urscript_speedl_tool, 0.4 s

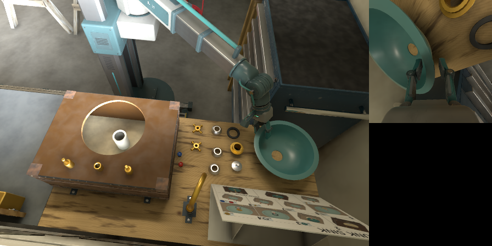R 347 759 392, 31 89 -34, -60 46 66, 39. Camera 823, 3 87 49, 100 -3 0

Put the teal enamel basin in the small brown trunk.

speedl(in_tool([0.000, 0.000, 0.000, 0.00, 0.00, 0.00]), a=5)
rq_move(255)
